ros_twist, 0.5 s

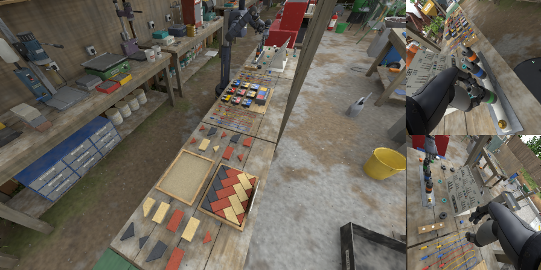R 371 -481 424, 0 1 -100, 71 71 0, 27, tips 15 26 124, 23 68 126, 7 68 125, -10 40 66, -21 39 59. L 353 107 167, 0 0 -100, -5 100 0, 20, tips 15 -27 124, 24 -63 126, 7 -60 125, -10 -43 55, -22 -42 51. Base. Camera 699 -2432 959, -33 61 -72, 91 42 -5

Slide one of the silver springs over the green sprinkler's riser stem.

right_twist: {linear: {x: 0.000, y: 0.000, z: 0.000}, angular: {x: 0.00, y: 0.00, z: 0.00}}
right_gripper: {position: 0.027}
right_thumb: {thumb_x: 0.000, thumb_y: 0.000, thumb_z: 0.000}
right_index: {index_x: 0.000, index_y: 0.000, index_z: 0.000}
right_middle: {middle_x: 0.000, middle_y: 0.000, middle_z: 0.000}
right_ring: {ring_x: 0.000, ring_y: 0.000, ring_z: 0.000}
right_little: {little_x: 0.000, little_y: 0.000, little_z: 0.000}
left_twist: {linear: {x: 0.000, y: 0.000, z: 0.000}, angular: {x: 0.00, y: 0.00, z: 0.00}}
left_gripper: {position: 0.033}
left_thumb: {thumb_x: -0.004, thumb_y: 0.030, thumb_z: 0.005}
left_index: {index_x: 0.004, index_y: -0.031, index_z: 0.005}
left_middle: {middle_x: 0.000, middle_y: -0.019, middle_z: 0.001}
left_ring: {ring_x: 0.000, ring_y: 0.001, ring_z: 0.002}
left_little: {little_x: 0.000, little_y: 0.000, little_z: 0.000}
cmd_vel: {linear: {x: 0.000, y: 0.000}, angular: {z: 0.000}}
